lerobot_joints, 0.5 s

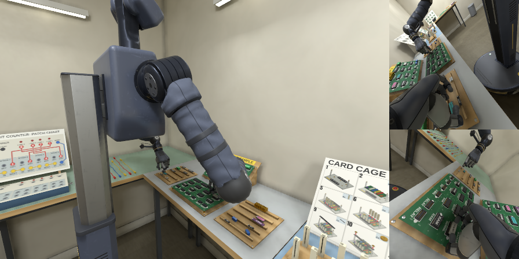R joints 19 29 -47 88 66 -61 -63, 403 -83 19, 0 0 -100, -2 100 0, 15, tips 17 26 107, 17 67 108, 7 45 63, -10 43 56, -22 42 51. L joints -7 59 -25 92 96 -58 -94, 316 339 29, 0 0 -100, -2 100 0, 20, tips 16 -23 106, 17 -72 108, 6 -43 74, -10 -40 66, -21 -39 60. Torso joints 861. Base. Camera -169 -650 506, 60 78 -18, 79 -61 0
{"right_j1.pos": 18.5, "right_j2.pos": 28.6, "right_j3.pos": -47.1, "right_j4.pos": 87.6, "right_j5.pos": 66.0, "right_j6.pos": -60.8, "right_j7.pos": -63.0, "right_grip.pos": 16, "right_thumb_x.pos": 17.1, "right_thumb_y.pos": 25.5, "right_thumb_z.pos": 106.9, "right_index_x.pos": 17.2, "right_index_y.pos": 66.5, "right_index_z.pos": 107.9, "right_middle_x.pos": 6.6, "right_middle_y.pos": 45.1, "right_middle_z.pos": 62.9, "right_ring_x.pos": -10.1, "right_ring_y.pos": 42.6, "right_ring_z.pos": 55.7, "right_little_x.pos": -21.8, "right_little_y.pos": 42.0, "right_little_z.pos": 50.8, "left_j1.pos": -7.4, "left_j2.pos": 59.1, "left_j3.pos": -25.1, "left_j4.pos": 92.1, "left_j5.pos": 96.1, "left_j6.pos": -58.2, "left_j7.pos": -94.3, "left_grip.pos": 21, "left_thumb_x.pos": 16.5, "left_thumb_y.pos": -22.6, "left_thumb_z.pos": 106.3, "left_index_x.pos": 16.6, "left_index_y.pos": -72.0, "left_index_z.pos": 107.9, "left_middle_x.pos": 6.4, "left_middle_y.pos": -43.1, "left_middle_z.pos": 73.9, "left_ring_x.pos": -9.7, "left_ring_y.pos": -40.2, "left_ring_z.pos": 66.1, "left_little_x.pos": -21.4, "left_little_y.pos": -39.2, "left_little_z.pos": 59.8, "t1.pos": 860.6, "forward.pos": 0.0, "left.pos": 0.0, "turn_left.pos": 0.0}

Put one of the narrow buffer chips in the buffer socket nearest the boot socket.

{"right_j1.pos": 18.3, "right_j2.pos": 28.3, "right_j3.pos": -47.2, "right_j4.pos": 86.7, "right_j5.pos": 66.0, "right_j6.pos": -60.3, "right_j7.pos": -63.6, "right_grip.pos": 0, "right_thumb_x.pos": 17.1, "right_thumb_y.pos": 26.5, "right_thumb_z.pos": 105.8, "right_index_x.pos": 18.2, "right_index_y.pos": 64.5, "right_index_z.pos": 106.9, "right_middle_x.pos": 6.6, "right_middle_y.pos": 44.6, "right_middle_z.pos": 63.2, "right_ring_x.pos": -10.3, "right_ring_y.pos": 42.8, "right_ring_z.pos": 55.3, "right_little_x.pos": -21.2, "right_little_y.pos": 41.3, "right_little_z.pos": 51.0, "left_j1.pos": -5.8, "left_j2.pos": 55.7, "left_j3.pos": -26.5, "left_j4.pos": 87.5, "left_j5.pos": 94.9, "left_j6.pos": -58.4, "left_j7.pos": -97.1, "left_grip.pos": 14, "left_thumb_x.pos": 17.5, "left_thumb_y.pos": -27.6, "left_thumb_z.pos": 106.3, "left_index_x.pos": 17.6, "left_index_y.pos": -67.0, "left_index_z.pos": 107.9, "left_middle_x.pos": 6.4, "left_middle_y.pos": -43.1, "left_middle_z.pos": 74.0, "left_ring_x.pos": -9.7, "left_ring_y.pos": -40.2, "left_ring_z.pos": 66.2, "left_little_x.pos": -21.0, "left_little_y.pos": -39.3, "left_little_z.pos": 59.3, "t1.pos": 860.5, "forward.pos": 0.0, "left.pos": 0.0, "turn_left.pos": 0.0}
